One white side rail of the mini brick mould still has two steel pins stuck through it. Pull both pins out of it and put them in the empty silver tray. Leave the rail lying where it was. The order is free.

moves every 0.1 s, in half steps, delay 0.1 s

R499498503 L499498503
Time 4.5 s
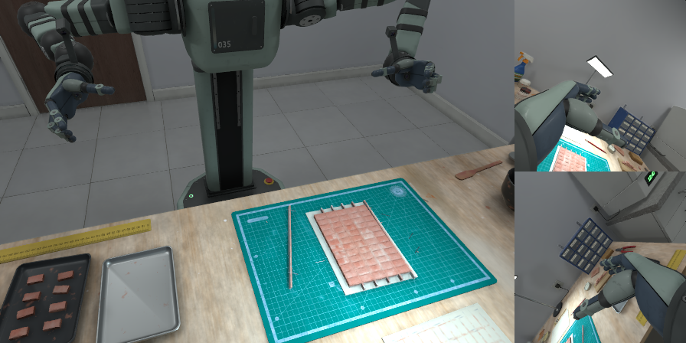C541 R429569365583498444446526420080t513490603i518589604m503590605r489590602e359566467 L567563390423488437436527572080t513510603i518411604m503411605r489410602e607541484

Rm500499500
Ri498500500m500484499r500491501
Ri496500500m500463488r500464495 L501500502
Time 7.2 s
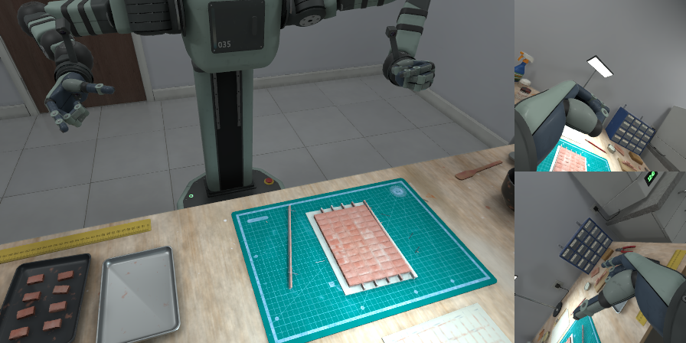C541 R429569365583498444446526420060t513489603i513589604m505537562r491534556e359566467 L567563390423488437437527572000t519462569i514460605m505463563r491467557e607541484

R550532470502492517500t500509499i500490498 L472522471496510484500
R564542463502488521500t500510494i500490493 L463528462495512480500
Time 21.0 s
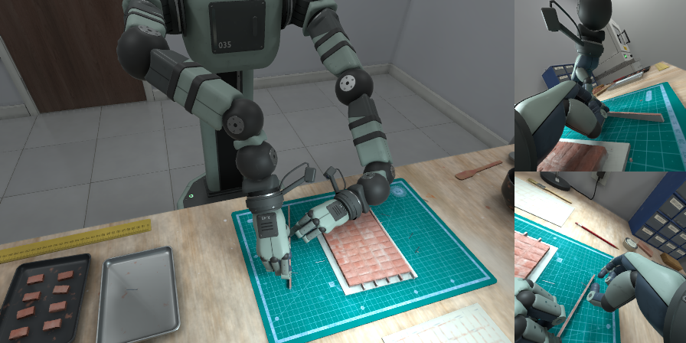C541 R517628328532595498493500400005t515526591i515553592m505537562r492534555e450556391 L519632350427566486543562566000t518462567i514458605m505463563r491466556e561590431

R505506502 Li499499500
hold
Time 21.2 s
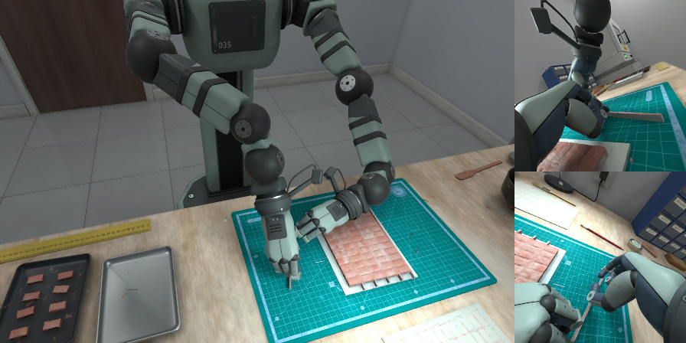C541 R520629329534594497493500400005t515526591i515553592m505537562r492534555e453558392 L519632350427566486543562566000t518462567i514458605m505463563r491466556e561590431

hold
hold
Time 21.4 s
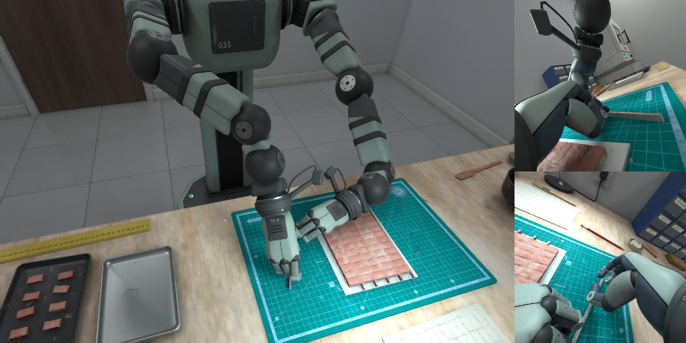C541 R520629328534594497493500400005t515526591i515553592m505537562r492534555e453558392 L518632350427566486543562566000t518462567i514458605m505463563r491466556e561590431

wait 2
R496500502
hold
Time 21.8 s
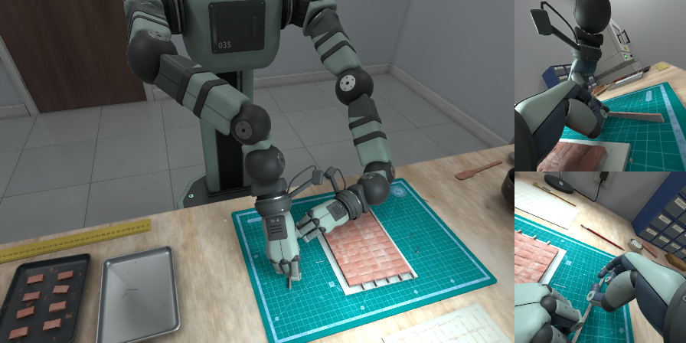C541 R520629328534594497493500400005t515526591i515553592m505537562r492534555e453558392 L519632350427566486543562566000t518462567i514458605m505463563r491466556e561590431

hold
Li499498500
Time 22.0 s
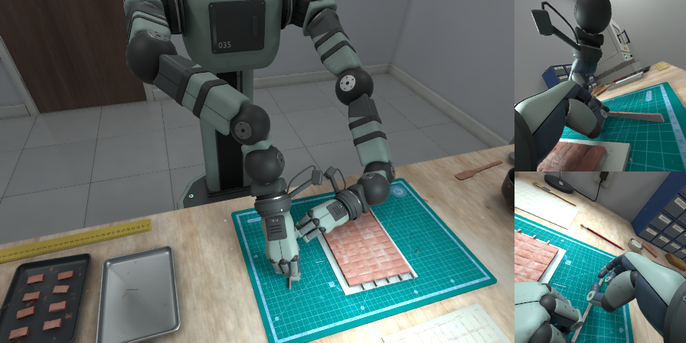C541 R520629328534594497493500400005t515526591i515553592m505537562r492534555e453558392 L519632350427566486543562566000t518462567i514457605m505463563r491466556e561590431

Li499498500
R498500501
R498508501
R498518501
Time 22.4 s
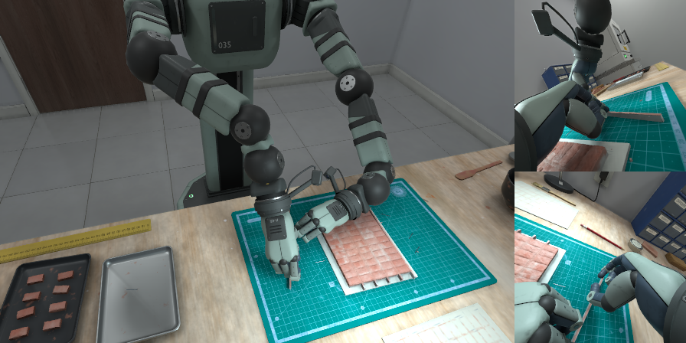C541 R520629328534594497493499400005t515526591i515553592m505537562r492534555e453558392 L519632350427566486543562566000t518462567i514457605m505463563r491466556e561590431

R500522500
R500520500
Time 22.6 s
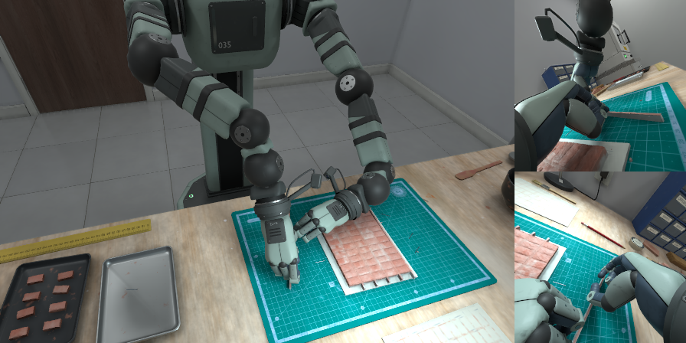C541 R519632328534594497493500400005t515526591i515553592m505537562r492534555e453559392 L519632350427566486543562566000t518462567i514457605m505463563r491466556e561590431

R498514501
R498510501 Li500499499
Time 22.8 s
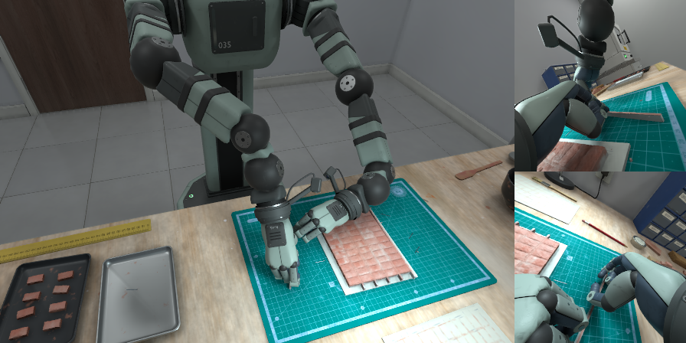C541 R520634328534594497493500400005t515526591i515553592m505537562r492534555e454560392 L519632350427566486543562566000t518462567i514457605m505463563r491466556e561590431

hold
hold
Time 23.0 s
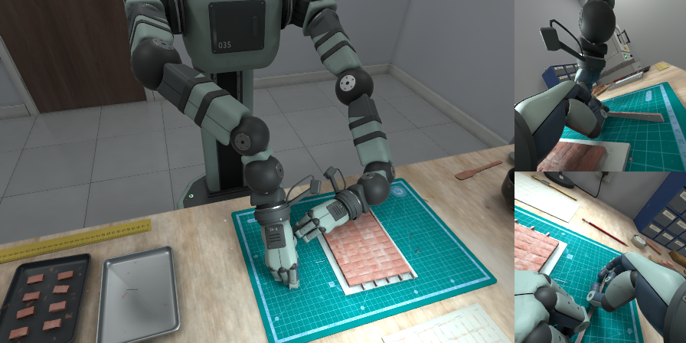C541 R520635328534594497493500400005t515526591i515553592m505537562r492534555e454561392 L519632350427566486543562566000t518462567i514457605m505463563r491466556e561590431

hold
Rt500503500i500497500
Rt500505500i501495500
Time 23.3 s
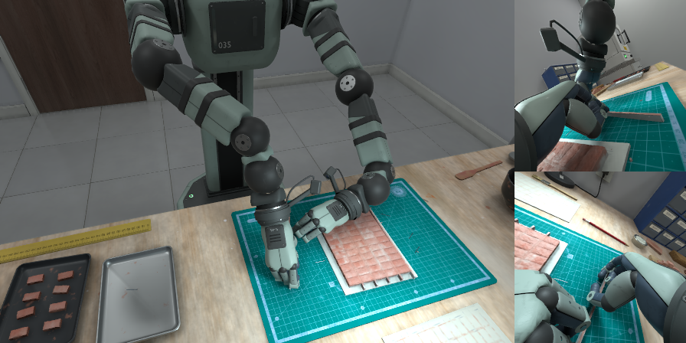C541 R520635328534594497493500400005t515526591i515553592m505537562r492534555e454561392 L519632350427566486543562566000t518462567i514457605m505463563r491466556e561590431

R499500503
Ri501495500
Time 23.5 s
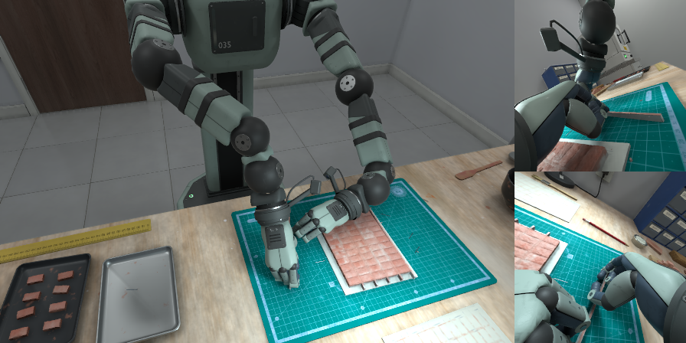C541 R520635328534594497493500400001t515530591i515549592m505537562r492534555e454561392 L519632350427566486543562566000t518462567i514457605m505463563r491466556e561590431

Rt500503500i500495500
Ri500495500 Li499499499
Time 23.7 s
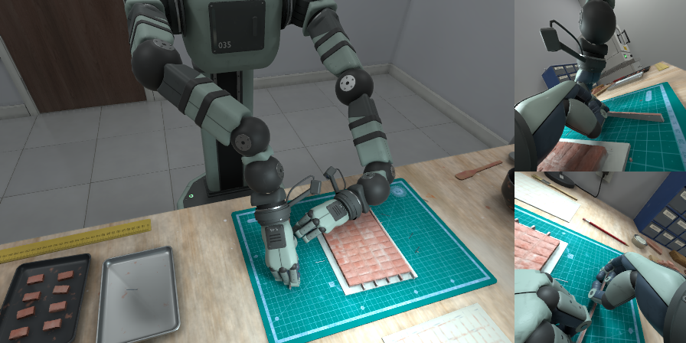C541 R520635328534594497493500400000t515531591i516547592m505537562r492534555e454561392 L519632350427566486543562566000t518462567i514457605m505463563r491466556e561590431

Rt500504500
Rt500504500i500501500
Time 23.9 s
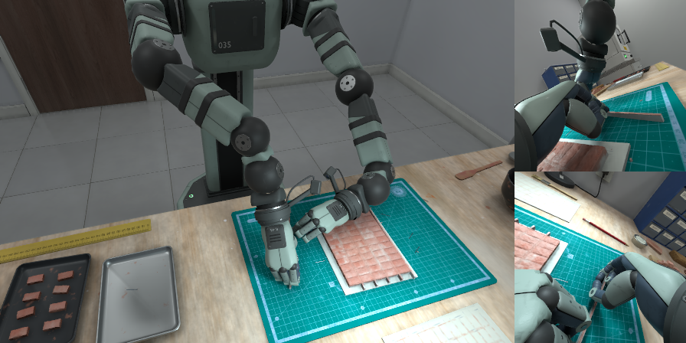C541 R520635328534594497493499400000t515533591i516545592m506537562r492534555e454561392 L519632350427566486543562566000t518462567i514457605m505463563r491466556e561590431

Rt500501499i500498499
Rt500502497i501495497m500500498r500500498
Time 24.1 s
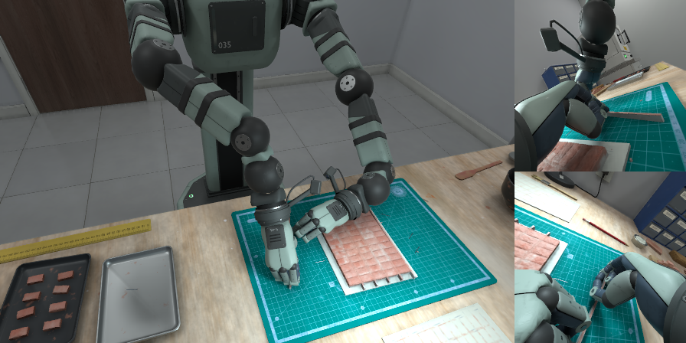C541 R520635328534594497493500400000t515535591i516545592m506537562r492534555e454561392 L519632350427566486543562566000t518462567i514457605m505463563r491466556e561590431

Rm500500497
R501500502t501503498r500500497
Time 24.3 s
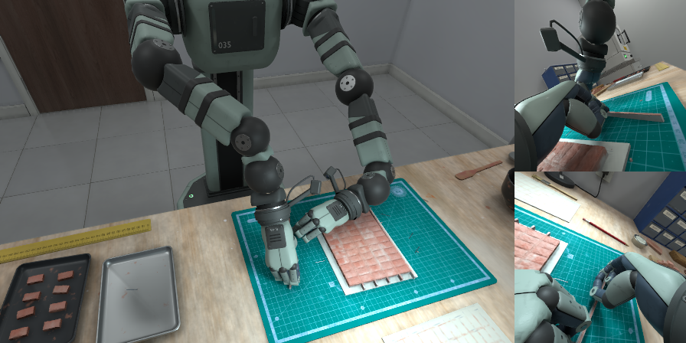C541 R520635328534594497493499400000t515534590i516544592m506537561r492534554e454561392 L519632350427566486543562566000t518462567i514457605m505463563r491466556e561590431

R504500503m500500497
R505498502r500500498
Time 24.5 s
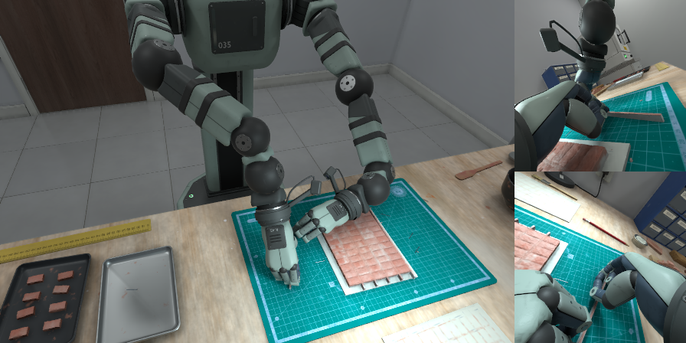C541 R520635328534594497493500400000t515534590i516544592m506537559r492534553e454561392 L519632350427566486543562566000t518462567i514457605m505463563r491466556e561590431

R505498502m500500497r500500498
R507498501t500502499r500500498
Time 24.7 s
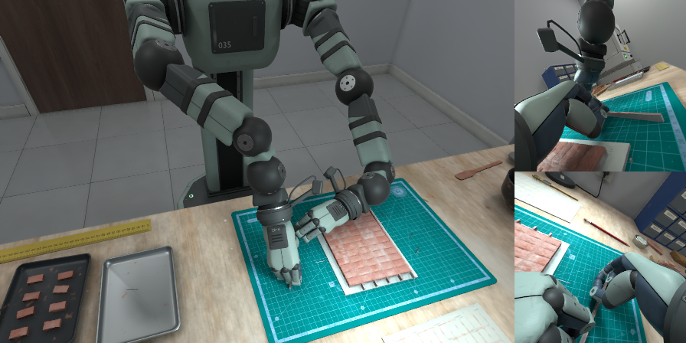C541 R521635328534594497493500400000t515534590i516544592m506537558r492534552e455562392 L519632350427566486543562566000t518462567i514457605m505463563r491466556e561590431

R509498500i500497499m500500498r500501498
R511496499 Li500499499
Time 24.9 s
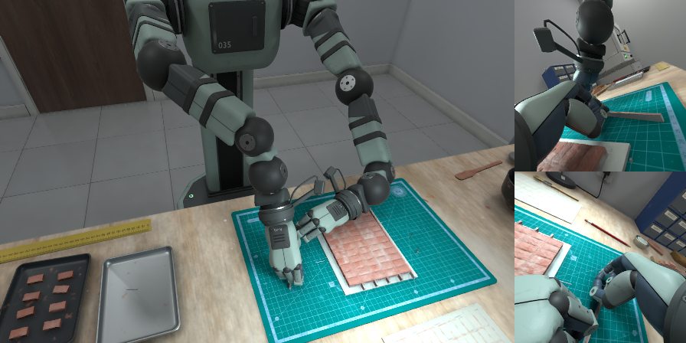C541 R522635328534594497493500400000t515534590i516543592m506537556r492534550e456562393 L519632350427566486543562566000t518462567i514457605m505463563r491466556e561590431

R507496501t500502499m500500501r500501500 Li500499499
R504498503 Li500499499
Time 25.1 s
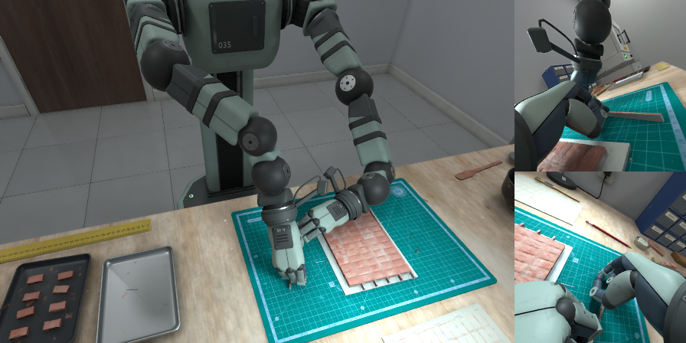C541 R523635328534594497493500400000t515534590i516543592m506537556r492535550e457562393 L519632350427566486543562566000t518462567i514457605m505463563r491466556e561590431

Li500499499
Rr500500501
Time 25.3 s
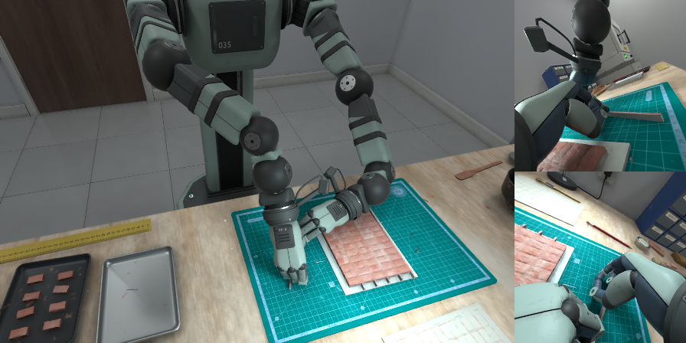C541 R523635328534594497493500400000t515534590i516543592m506537557r492535550e458562393 L519632350427566486543562566000t518462567i514457605m505463563r491466556e561590431

hold
R498494501 L496502506i499499499
R500484500 L496498506
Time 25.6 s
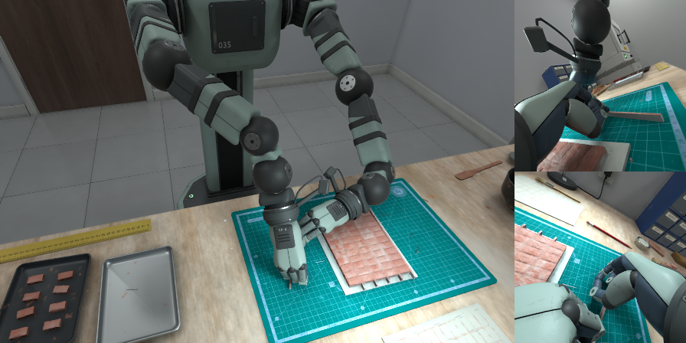C541 R523635328534594497493500400000t515534590i516543592m506537557r492535551e458562393 L519632350427566486543562566000t518462567i514457605m505463563r491466556e561590431

R491472500501500502500 L496496506
R472464498500500504500 L498494505
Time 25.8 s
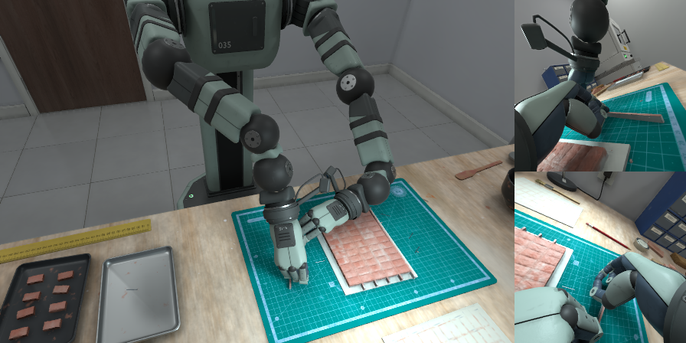C541 R523633328534594497493500400000t515534590i516543592m506537557r492535551e458561393 L518632350427567486543561566000t518462567i514458605m505463563r491466556e561590431

R445464494502500508500 L498492505
R419468491501500511500 L496490506
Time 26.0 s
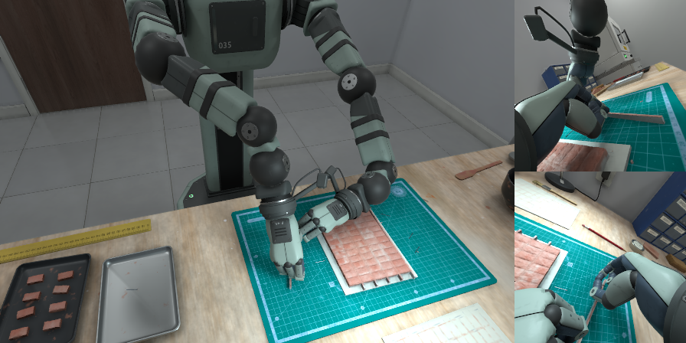C541 R520629327532595497493500400000t515534590i516543592m506537557r492535551e456558393 L519632350427567486543561566000t518463567i514459605m505463563r491466556e562589430

R402474488500500513500i501497498 L496482504i499497500
R397482487500500513500e431482488 L496472504i500499500
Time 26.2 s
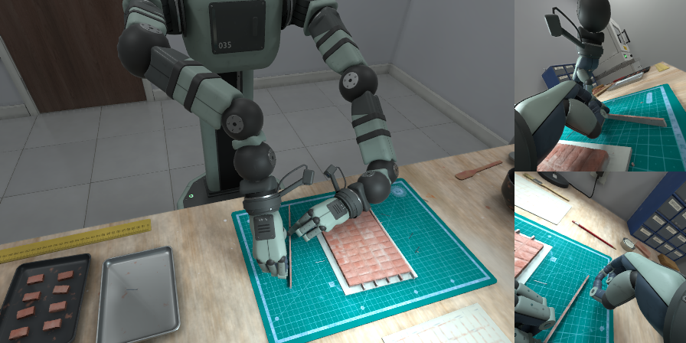C541 R511626326528596498493500400000t515534590i516543592m506537557r492535551e450554391 L519631350427567486543561567000t518463567i514459605m505463563r491466556e563587430

R397488487503500514500 L503454510i500501500
R397492487503500514500r500500499 L514430520
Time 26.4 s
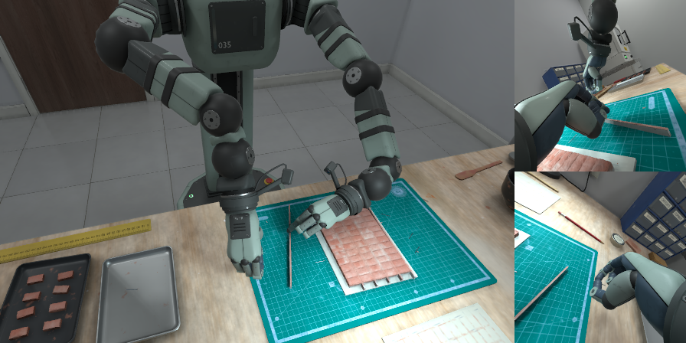C541 R502625325524597498493499400000t514534590i516543592m506537557r492535551e442551390 L518629350427567486543561566000t518463567i514460605m505463563r491466556e564584429

R398494489500500513500m500500499 L529420535i500499500
R398498489500500513500 L540424549
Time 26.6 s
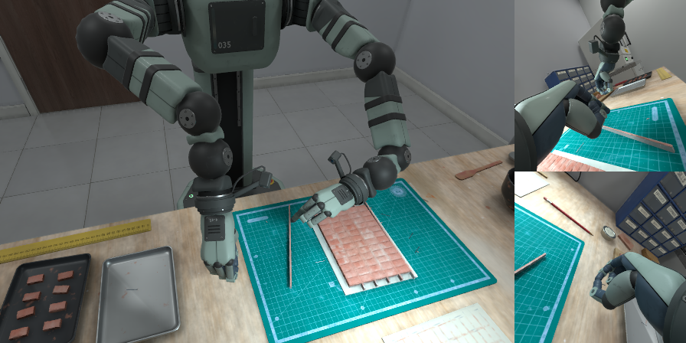C541 R488624323518598499493500400000t515534590i517543592m506537557r492535550e435550389 L521620352427567486543561566000t518463567i515460604m505463563r491466556e568573428

R398504489500500513500t500503499 L543442555
R400510488500500513500 L538460548
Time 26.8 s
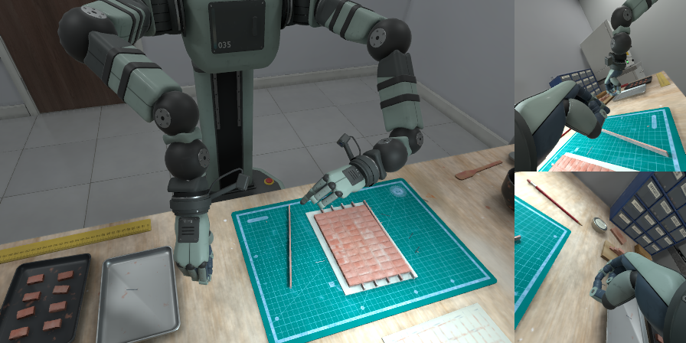C541 R477624322513599499493500400000t515534590i517543592m506537556r492535550e428548390 L526613358427567486543561566000t518462567i515460604m505463563r491466556e573561429

R404516488502500513500 L524476535
R411522488502500513500i500497498e466512504 L511490517
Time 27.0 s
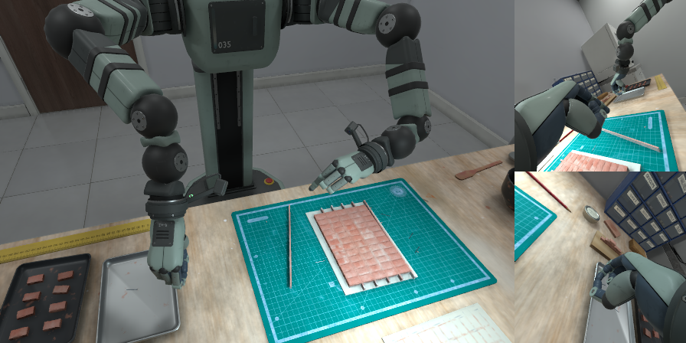C541 R469625321509600499493499400000t515534590i516543592m506537556r492535550e422547390 L529610361427567486543561566000t518462567i515460604m505463563r491466556e577554431

R430528490501500511500m500500499e478522500
R453536495500500509500r500500499 L499500503
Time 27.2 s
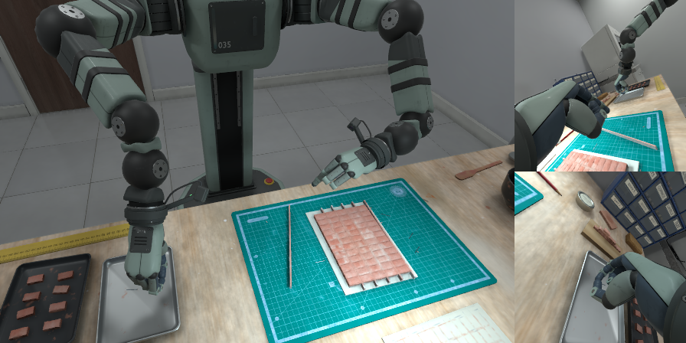C541 R459627320505600500493500400000t514534590i516543592m506537556r492535550e418548391 L530609363427567486543561566000t518462567i515460604m505463563r491466556e578552432

R477530498 L499498503
R492522502499500503500
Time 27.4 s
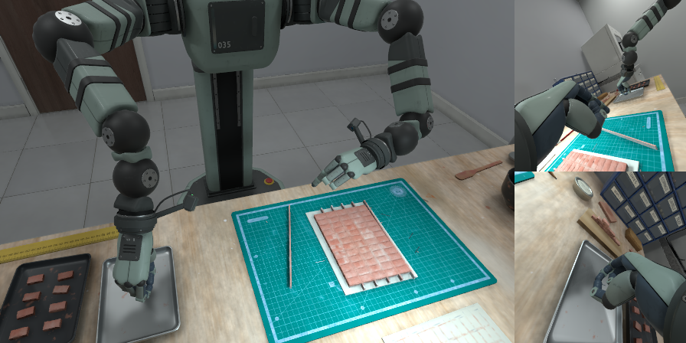C541 R453632319501600500493500400000t514534590i516543592m506537555r492535549e416550391 L530609363427567486543561566000t518462567i515460604m505463563r491466556e578552432

R501512502
R502506504
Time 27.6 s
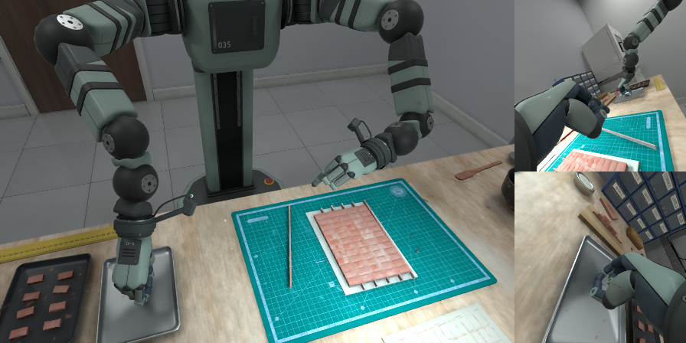C541 R452634319500600500493500400000t514534590i516543592m506537555r492535549e416551391 L530609363427567486543561566000t518462567i515460604m505463563r491466556e578552432

R499502503t500502499i500498499
Rt500501500i500499500
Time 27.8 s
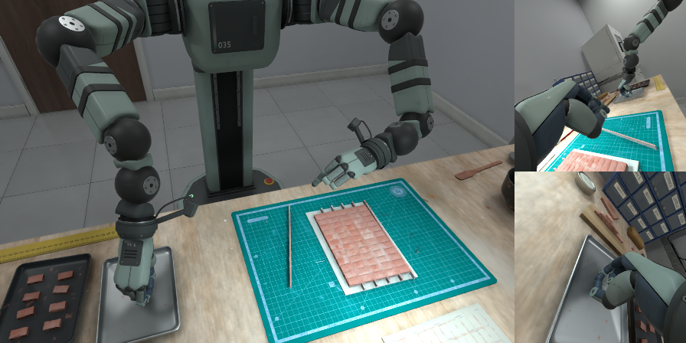C541 R453635319500600500493500400000t514534590i516543592m506537555r492535549e417552391 L530609363427567486543561566000t518462567i515460604m505463563r491466556e578552432

Rt500499500i500501500
R501498502
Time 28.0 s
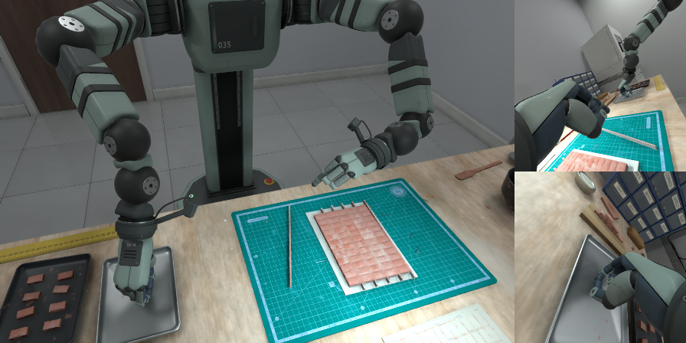C541 R453635319500600500493500400000t514534590i516543592m506537555r492535549e417552391 L530609363427567486543561566000t518462567i515460604m505463563r491466556e578552432

Rt500498500i500502500
Rt500495500i499506500m500500502r500499502
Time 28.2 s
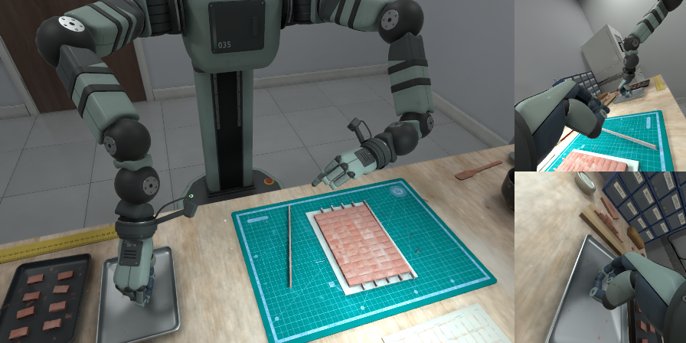C541 R453635319500600500493500400000t514533590i516544592m506537555r492535549e417552391 L530609363427567486543561566000t518462567i515460604m505463563r491466556e578552432

Rt500492500i499508500m500500505r500499504
Rt500494500r500499505
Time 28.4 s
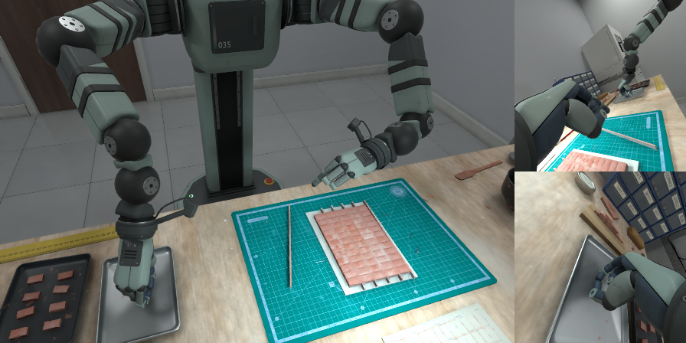C541 R453635319500600500493500400000t514531590i515547592m506537556r492534550e417552391 L530609363427567486543561566000t518462567i515460604m505463563r491466556e578552432

Rt500497500m499500504r500500504
Rm499500503
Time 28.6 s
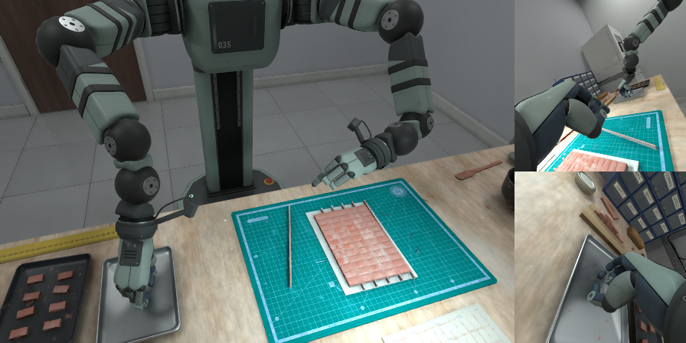C541 R453635319500600500493500400005t514526590i515551592m506537560r492534553e417552391 L530609363427567486543561566000t518462567i515460604m505463563r491466556e578552432

hold
Rr500500501
hold
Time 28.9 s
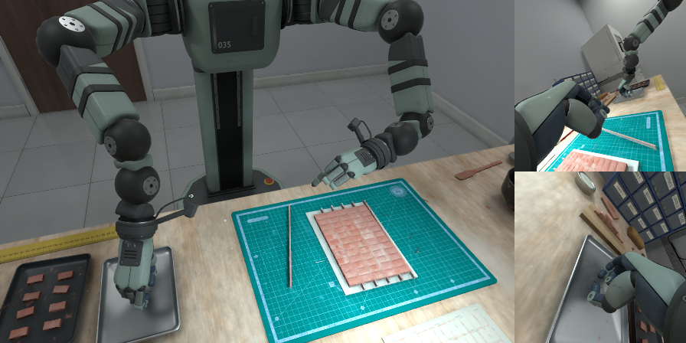C541 R453635319500600500493500400005t514526590i515552592m505536562r492534555e417552391 L530609363427567486543561566000t518462567i515460604m505463563r491466556e578552432

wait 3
L503500501
hold
hold
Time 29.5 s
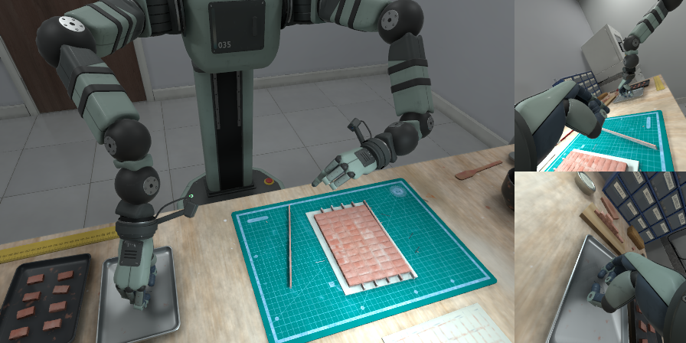C541 R453635319500600500493500400005t514526590i515552592m505536562r492534555e417552391 L530609363427567486543561566000t518462567i515460604m505463563r491466556e578552432

hold
R500490504
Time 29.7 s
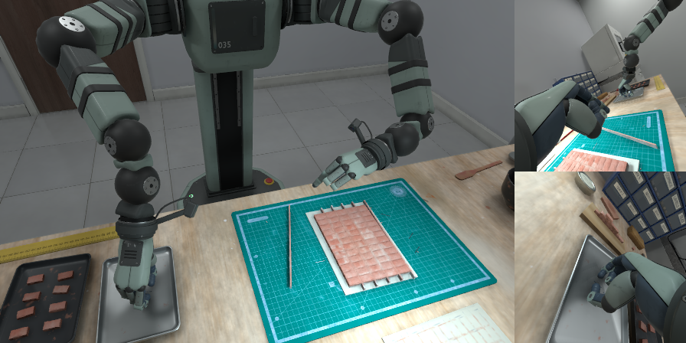C541 R453635319500600500493500400005t514526590i515552592m505536562r492534555e417552391 L531609363427567486543561566000t518462567i515460604m505463563r491466556e578553432

R500482504
R500472504494500501500
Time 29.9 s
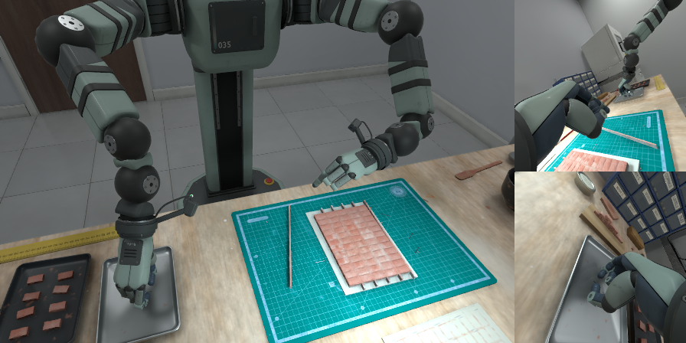C541 R453634319500600500493500400005t514526590i515552592m505536562r492534555e417552391 L531609363427567486543561566000t518462567i515460604m505463563r491466556e578553432

R498464505485500501500
R495452512476500501500
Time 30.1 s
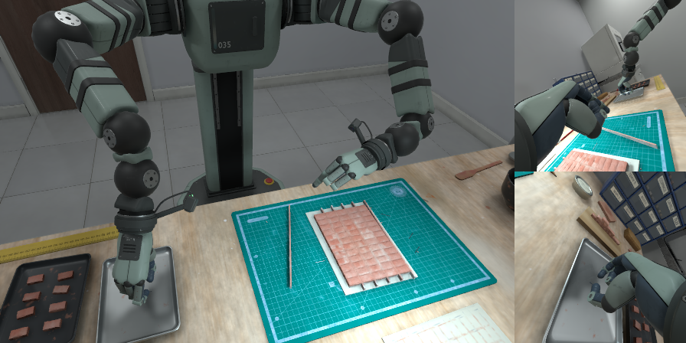C541 R453631319500600496493496400005t514526590i515552592m505536562r492534555e416550391 L531609363427567486543561566000t518462567i515460604m505463563r491466556e578553432

R491444518471500501500
R488442524471500501500
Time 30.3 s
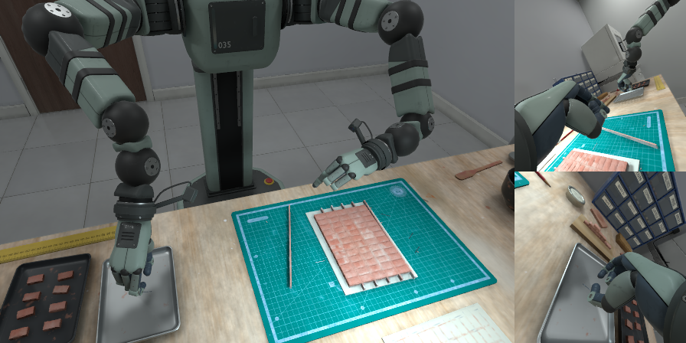C541 R452626320499599487493487401005t514526590i515552592m505536562r492534555e412547393 L531609363427567486543561566000t518462567i515460604m505463563r491466556e578553432

R483444529471500501500
R480452532472500503500
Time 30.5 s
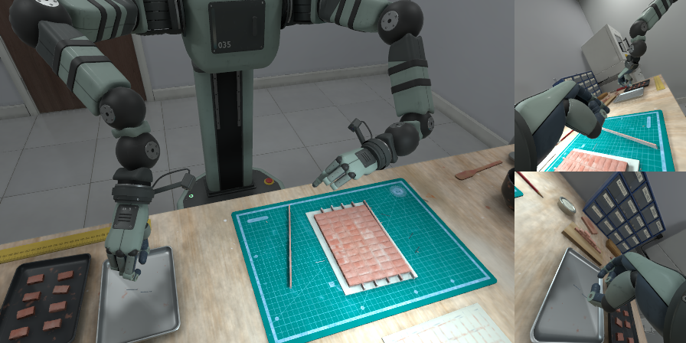C541 R451620322499597476493476403005t514526590i515552592m505536562r492534555e407544395 L531609363427567486543561566000t518462567i515460604m505463563r491466556e578553432

R479462535474500502500e458498519
R482472531479500502500
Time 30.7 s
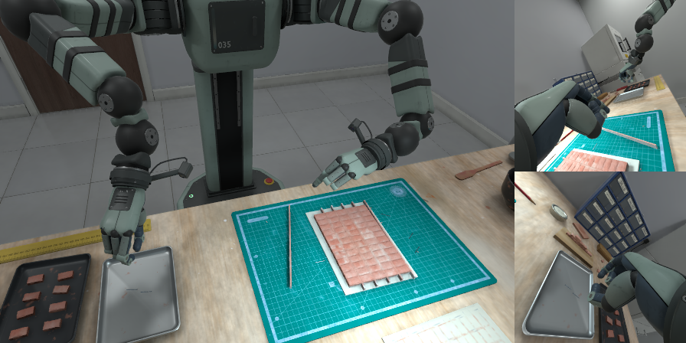C541 R448615325498594467493466406005t514526590i515552592m505536562r492534555e402542397 L531609363427567486543561566000t518462567i515460604m505463563r491466556e578553432

R485480523485500501500
R491490513
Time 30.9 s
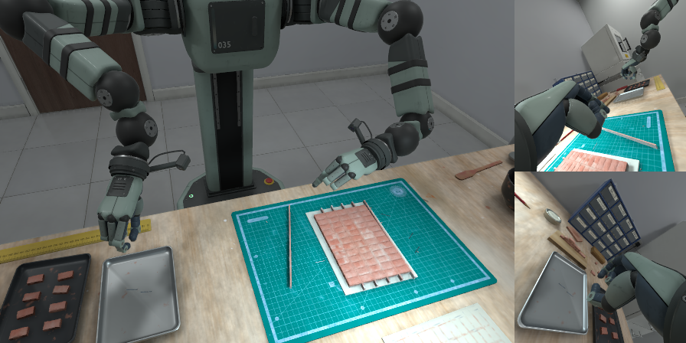C541 R447612328497591460493460409005t514526590i515552592m505536562r492534555e398542400 L530609363427567486543561566000t518462567i515460604m505463563r491466556e578553432

hold
R501498502
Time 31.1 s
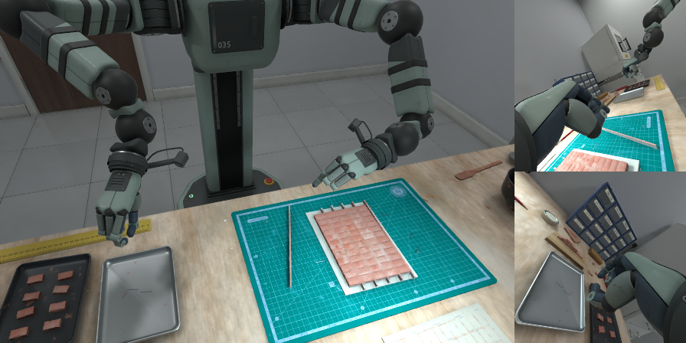C541 R446611329497591458494458409005t514526590i515552592m505536562r492534555e396542401 L530609363427567486543561566000t518462567i515460604m505463563r491466556e578553432

hold
hold
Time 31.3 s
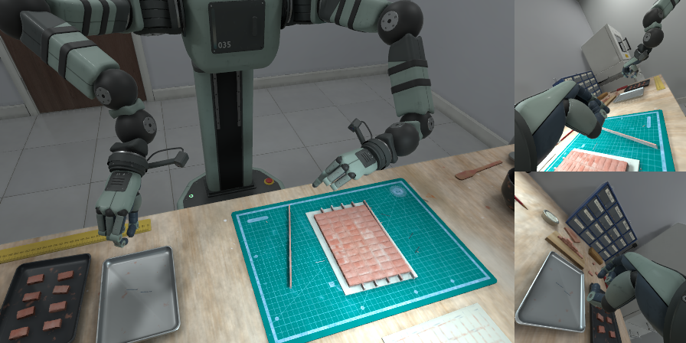C541 R446611329497591458494458409005t514526590i515552592m505536562r492534555e396542401 L531609363427567486543561566000t518462567i515460604m505463563r491466556e578553432

hold
hold
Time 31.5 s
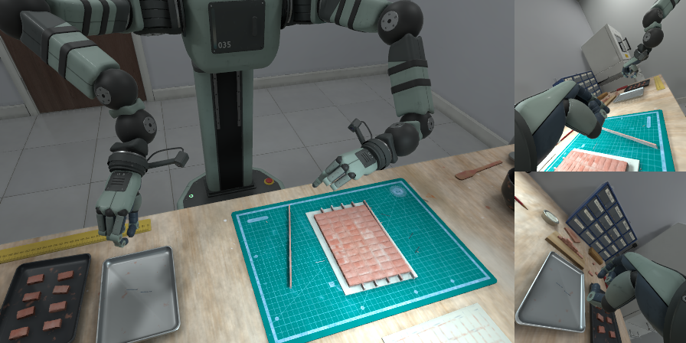C541 R446611329497591458494458409005t514526590i515552592m505536562r492534555e396542401 L531609363427567486543561566000t518462567i515460604m505463563r491466556e578553432

hold
hold
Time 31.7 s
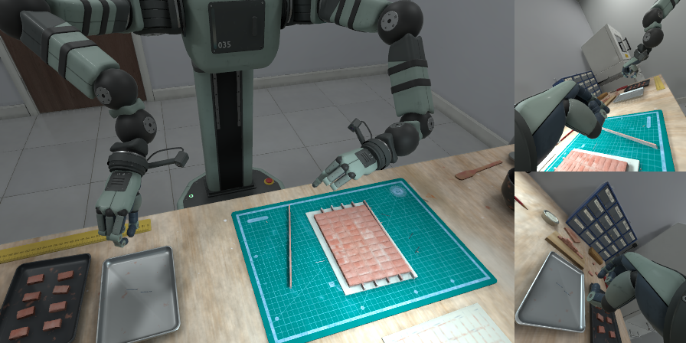C541 R446611329497591458494458409005t514526590i515552592m505536562r492534555e396542401 L531609363427567486543561566000t518462567i515460604m505463563r491466556e578553432

hold
hold
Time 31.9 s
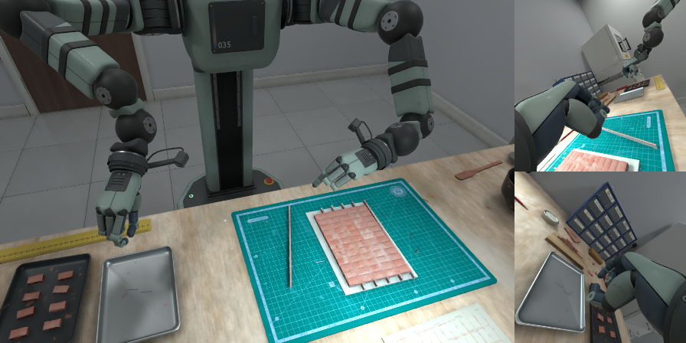C541 R446611329497591458494458409005t514526590i515552592m505536562r492534555e396542401 L531609363427567486543561566000t518462567i515460604m505463563r491466556e578553432

done
